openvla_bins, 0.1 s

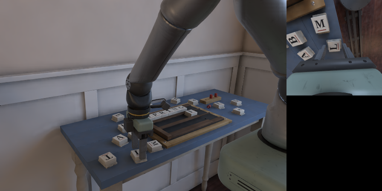R -15 175 687, -1 95 31, 39 29 -87, 54. Base. Camera 1212, 1 -95 -31

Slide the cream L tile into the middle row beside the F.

128 130 128 128 128 128 125 128 128 128
